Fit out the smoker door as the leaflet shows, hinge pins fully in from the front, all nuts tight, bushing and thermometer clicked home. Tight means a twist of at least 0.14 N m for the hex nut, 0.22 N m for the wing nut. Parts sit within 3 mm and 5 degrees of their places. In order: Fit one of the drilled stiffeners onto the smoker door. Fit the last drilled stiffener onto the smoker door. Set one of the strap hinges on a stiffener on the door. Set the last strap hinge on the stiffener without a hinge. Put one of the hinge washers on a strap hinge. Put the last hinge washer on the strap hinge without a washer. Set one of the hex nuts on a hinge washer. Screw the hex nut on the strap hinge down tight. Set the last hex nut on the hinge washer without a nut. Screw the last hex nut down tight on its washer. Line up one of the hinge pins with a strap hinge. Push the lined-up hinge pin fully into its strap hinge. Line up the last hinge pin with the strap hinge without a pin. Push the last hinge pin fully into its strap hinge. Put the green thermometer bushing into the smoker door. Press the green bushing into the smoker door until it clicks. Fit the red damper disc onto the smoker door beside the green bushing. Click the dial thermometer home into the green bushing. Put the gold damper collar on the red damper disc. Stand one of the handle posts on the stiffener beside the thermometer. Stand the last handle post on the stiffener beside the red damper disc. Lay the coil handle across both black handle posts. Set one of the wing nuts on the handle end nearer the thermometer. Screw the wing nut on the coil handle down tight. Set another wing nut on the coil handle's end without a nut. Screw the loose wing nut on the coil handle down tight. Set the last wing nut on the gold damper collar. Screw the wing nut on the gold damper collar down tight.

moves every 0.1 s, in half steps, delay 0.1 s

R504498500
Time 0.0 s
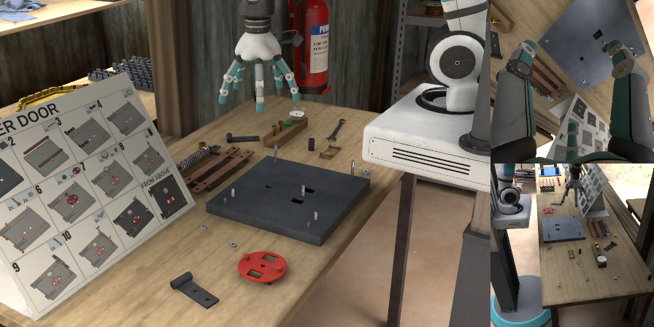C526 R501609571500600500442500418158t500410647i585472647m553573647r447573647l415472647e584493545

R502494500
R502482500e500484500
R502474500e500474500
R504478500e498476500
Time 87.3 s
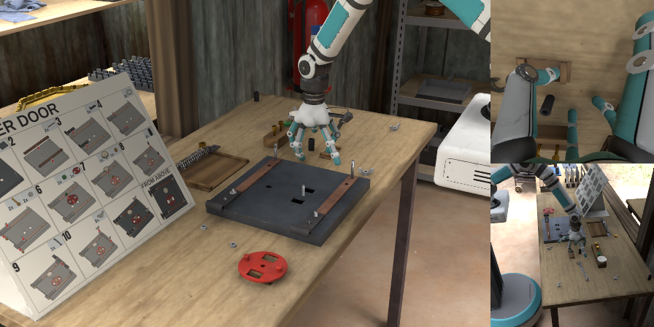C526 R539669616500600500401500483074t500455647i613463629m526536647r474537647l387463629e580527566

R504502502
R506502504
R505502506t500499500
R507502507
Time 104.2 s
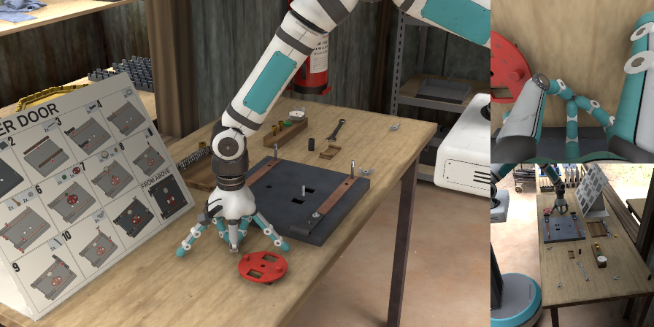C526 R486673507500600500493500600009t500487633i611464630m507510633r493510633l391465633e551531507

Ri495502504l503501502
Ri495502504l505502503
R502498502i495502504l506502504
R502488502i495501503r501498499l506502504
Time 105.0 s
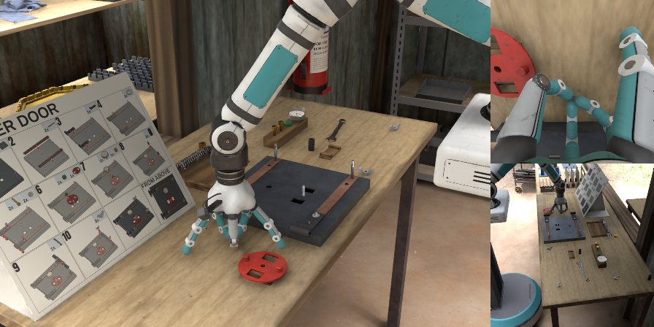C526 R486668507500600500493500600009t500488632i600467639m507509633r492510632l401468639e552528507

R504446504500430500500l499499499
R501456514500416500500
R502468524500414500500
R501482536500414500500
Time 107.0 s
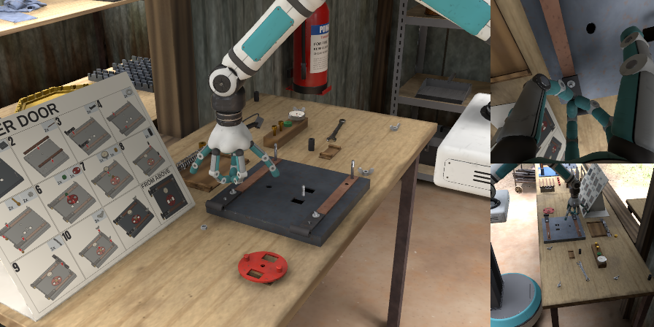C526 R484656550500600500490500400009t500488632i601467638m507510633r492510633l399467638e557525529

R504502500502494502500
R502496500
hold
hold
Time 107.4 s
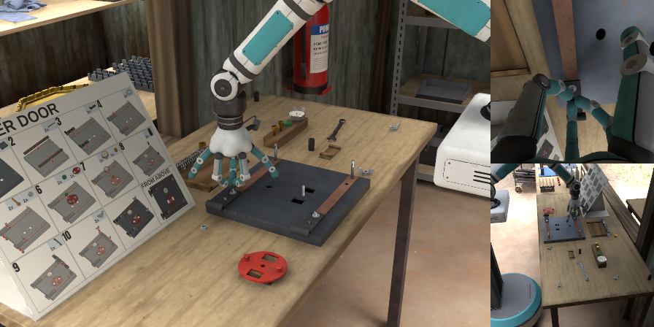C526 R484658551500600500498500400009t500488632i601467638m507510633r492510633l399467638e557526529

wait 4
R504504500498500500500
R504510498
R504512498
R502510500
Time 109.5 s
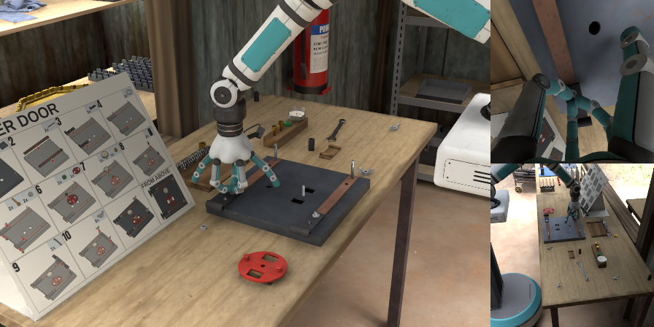C526 R484662550500600500479500402009t500488632i601467638m508509632r493510632l399467638e555529529

R502498500500602500500
R504498500500604500500
R504498500500604500500
R504498500500604500500
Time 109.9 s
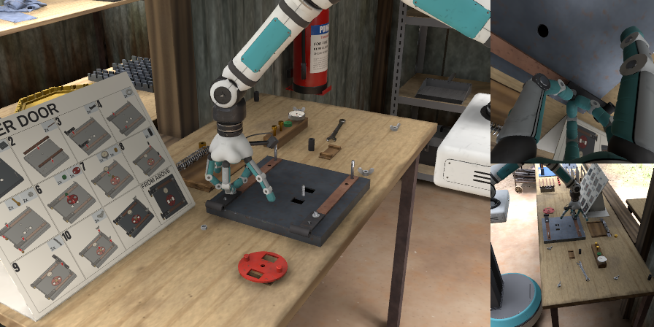C526 R484662550500600500419500442008t500488632i601467638m508509632r492510632l399467638e555529529

R504498502500604500500
R504498500500606500500
R504498500500606500500
R504498500500604500500
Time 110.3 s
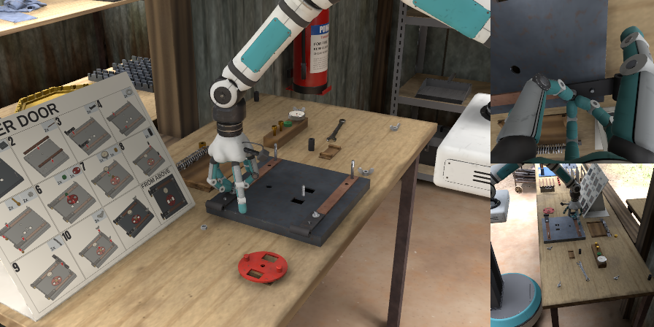C526 R484662550500600500401500517009t500488632i601467638m508509632r492510633l399467638e555529529

R504498500500604500500
R504498500500604500500
R504498500500604500500
R504500500500604500500
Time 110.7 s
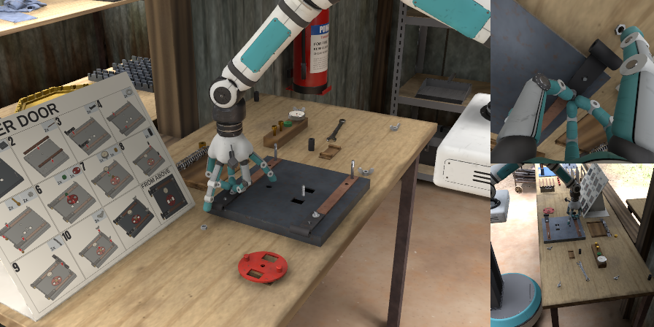C526 R484662550500600500442500581009t500488633i601467638m508509632r492510633l399467638e555529529

R504500500500588500500
R504498500500548502500
hold
R504498498500502500500
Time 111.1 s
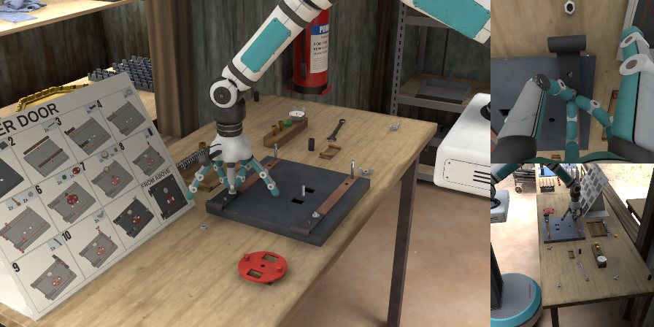C526 R484662551500600500498500600009t500488633i601467638m508509632r492510633l399467638e555529529

hold
hold
R504498500500496500500m498499499r501499500
R504498500500492500500t500501500m499500500r501500500
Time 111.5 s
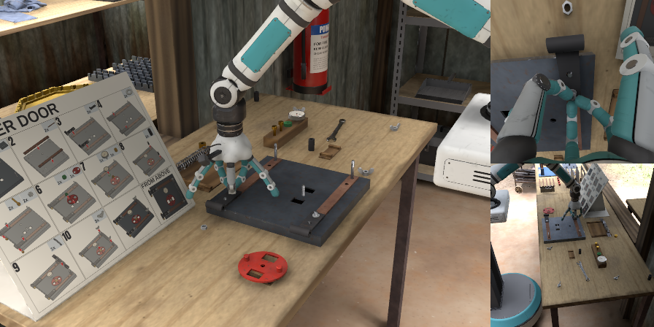C526 R484662551500600500499500600009t500488632i601467638m508509633r492510633l399467638e555529529

R504498500498474500500t500499500m500501500r500501500
R504500500498450500500m501501500r499501500
R502500500500424502500t500498500
R502498500500406502500t500498500m501501500r498502500
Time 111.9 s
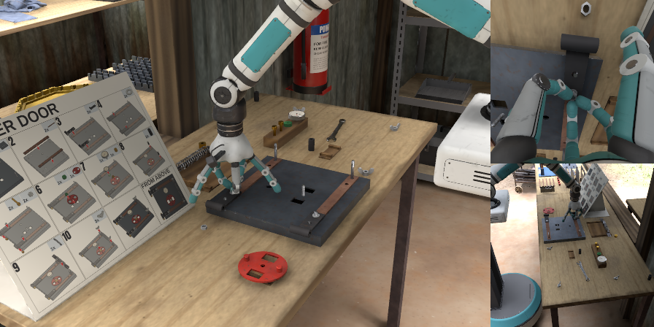C526 R485663550500600499472501596010t500487633i601467638m508511633r492511633l399467638e555529530

R502496500500398500500t500497500m502502500
R502496500500396500500t500498500
R502498500500396500500i505498497m501501500l495499497
R502498500500396502500i508497495m500501500l492498494
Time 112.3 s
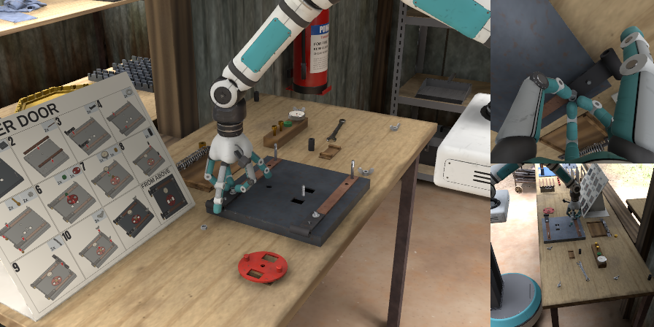C526 R485662550500600499414501550015t500484633i601467638m510512633r490512633l399467638e555529529

R502498500500396502500i508497494l491497493
R502498502500396500500i506498495l493498494
R502498502500394500500i504499496
R502498500500394500500i503499497l497499498
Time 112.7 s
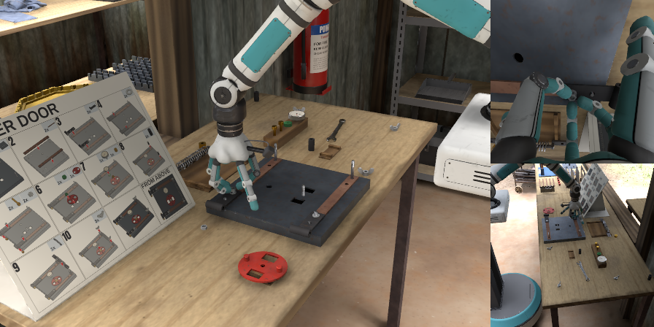C526 R484663550500600499403500475016t500484633i610464632m510513633r490513633l390464631e555529529

R504498500500396500500
R504498500500396502500
R504498500500396502500i501500499
R502496500500396500500l499499498
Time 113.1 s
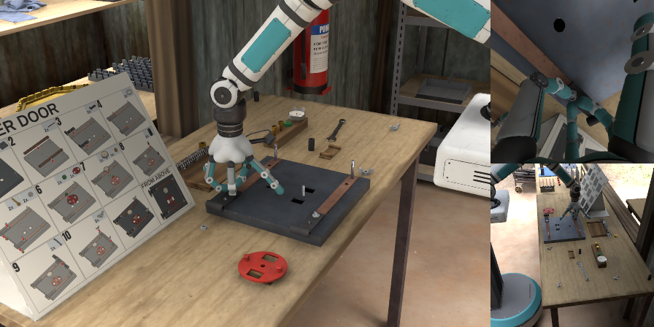C526 R485663550500600499450499413016t500484633i612464630m510513633r490513633l389464631e555529530

R502498500500412500500l498499498
R502498500500452500500l497499497
hold
Rl498500498
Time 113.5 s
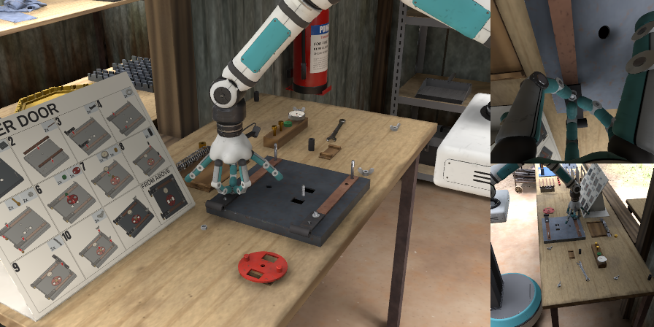C526 R484663550501600499498499400016t500484633i613464629m510513633r490513633l388463630e555529529

hold
Rt500503500m498498500r502498500l499500499
R504498500500502502500t500505500m497496500r504496500
R504498500500512502500t500505500m497496500
R502498502500532500500m497496500r503496500
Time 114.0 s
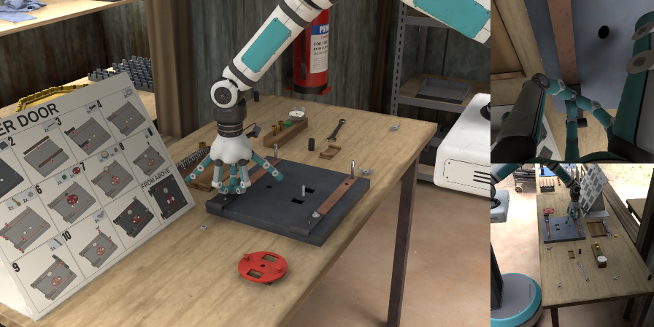C526 R485663550500600499496499400010t500487633i613464629m508511633r492510633l389464631e555529529

R502498500500556500500t500499499m497496499r500499499
R502500500500582500500t500502498i499500501m498498498r501498498
R502500500500598500500t500504497i497501503l501500501
R502500502500604500500t500504498i496501504m498500498r502498498l502501502
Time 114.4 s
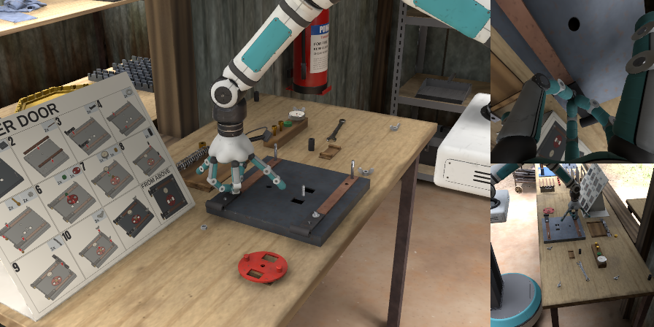C526 R485662550500600500450500413008t500487633i612464629m508509633r493509633l389464631e555529529

R502500500500604500500i494502505l503501502
R502500500500604500500i494502505l503501502
R502500500500604500500
R502500500500604500500i495501504r501497498l505501503
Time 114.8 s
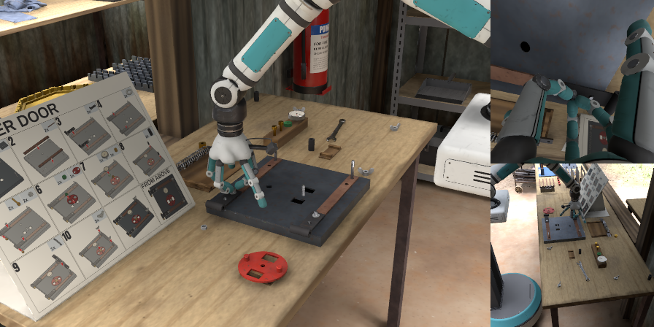C526 R484662550500600500404500474008t500488633i606466635m508509633r493510633l393465634e555529529

R502500500500606500500
R502500500498606500500
R502500500498604500500
R504500500500604500500
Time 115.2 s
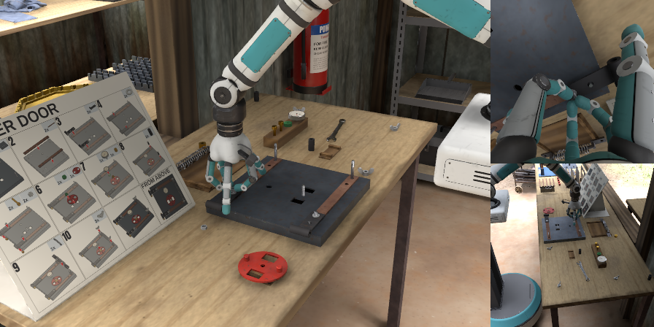C526 R484662550500600499413501550008t500488633i602466638m507510633r493510633l397466637e555529529

R504500500500604500500
R504500500500604500500i501500499m498498498l501501501
R504500500500604500500
R504500500500578500500
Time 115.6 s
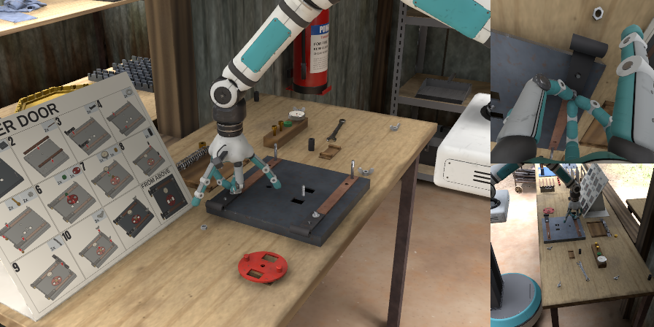C526 R484663550500600499474501597008t500488633i602466638m507510633r493510633l398467637e555529529

R504498500500536500500i499501500
hold
hold
R504500500500496500500t500502499m498499499r501498499
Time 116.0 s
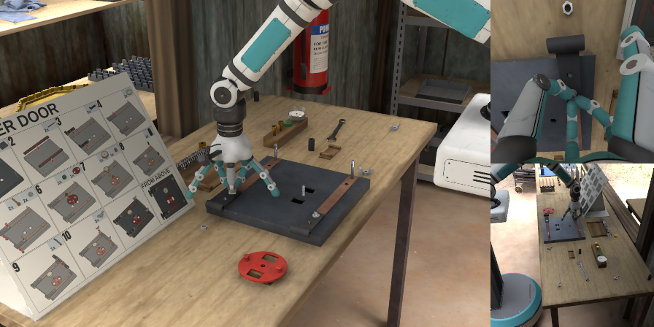C526 R484663550500600500499500600008t500488633i601467638m508510633r493510633l398467638e555529529

R504500500500492500500t500501500m499500500r500499500
R504498500500474500500t500499500m501500500r500501500
R502500500500452500500m501501500
R502500500500426500500t500498500r499502500
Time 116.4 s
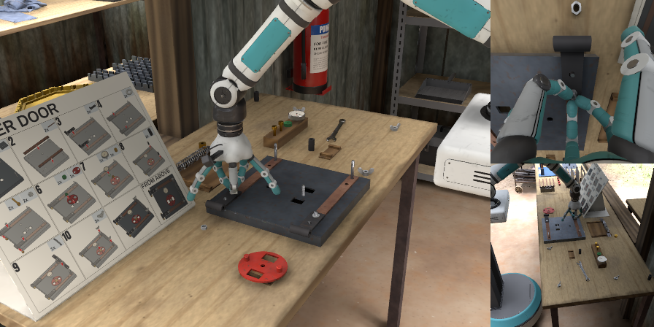C526 R485663550500600500485500599009t500488633i601467638m508510633r493510633l398467638e555529529

R502498500500406502500t500498500m501501500
R502498500500396502500t500497500m502503500r498503500
R502498500500396500500
R502498500500396500500i503499498m501502500l497499498
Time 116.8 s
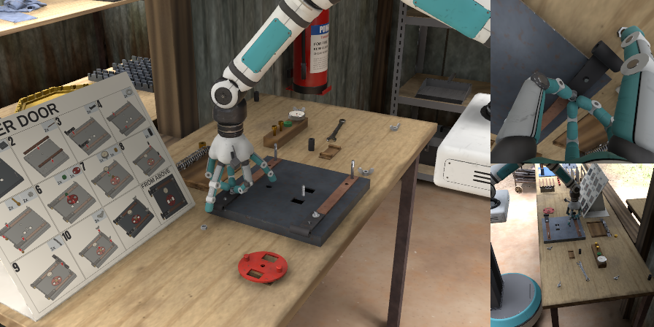C526 R485663550500600500425500566014t500485633i601467638m509512633r491512633l398467638e555529529

R502496500500396500500i506498496l493498495
R504496502500396500500i507498495l492497494
R502498502500394500500i506498495l493497494
R502498500500394500500i506498495r500499500l495498496
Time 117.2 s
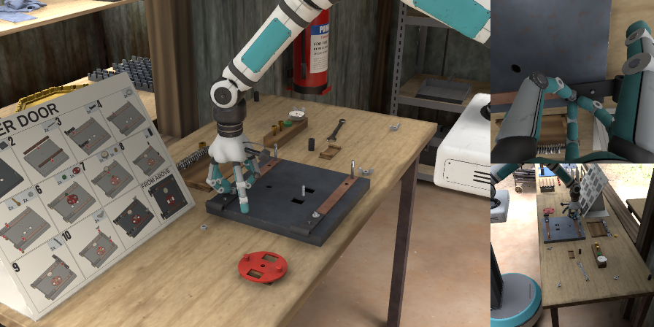C526 R485663550500600500400500494017t500484633i607466634m510513633r490514633l392465633e555529529

R502498500500396500500
R504498500500396500500l498500498
R504498500500396502500i502499499
R502498500500396502500
